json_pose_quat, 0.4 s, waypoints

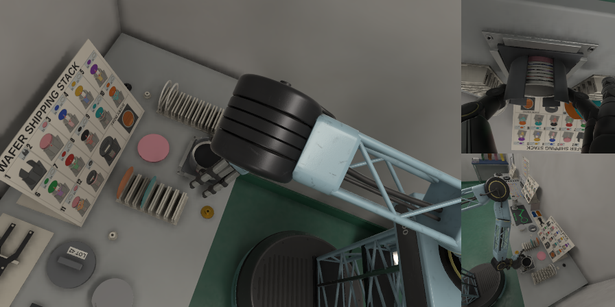R 567 -304 60, 69 -13 -71, 18 98 -1, 95, tips 0 -63 175, 30 115 165, 0 56 178, -30 115 165. Camera 640 159 1008, -13 -45 -88, -98 -9 19
{"arm": {"position": [0.567, -0.304, 0.060], "rotation": [0.379, 0.080, 0.921, -0.036], "gripper": 0.095, "thumb": [0.000, -0.063, 0.175], "index": [0.030, 0.115, 0.165], "middle": [0.000, 0.056, 0.178], "ring": [-0.030, 0.115, 0.165]}}

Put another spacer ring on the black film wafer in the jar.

{"arm": {"position": [0.567, -0.304, 0.062], "gripper": 0.097, "thumb": [0.000, -0.064, 0.175], "middle": [0.000, 0.057, 0.178]}}
